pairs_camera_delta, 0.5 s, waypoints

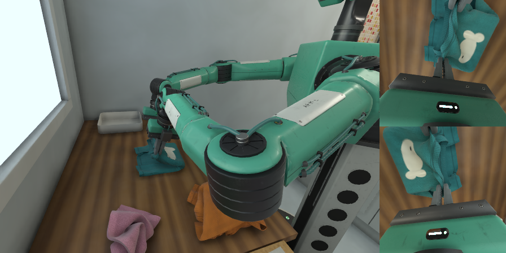R -157 43 771, -21 95 22, -92 -11 -38, 6. L -117 90 666, -31 83 46, 90 9 43, 3. Base. Camera 1227, 8 -91 -41

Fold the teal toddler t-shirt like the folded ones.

R: position x=+56 y=-41 z=+2 rotation rx=+0.5 ry=+0.5 rz=-2.2 grip=+1 | L: position x=+56 y=-41 z=+2 rotation rx=+0.6 ry=+0.8 rz=-1.9 grip=-2 | base forward=+0 left=+0 turn_left=+0.0
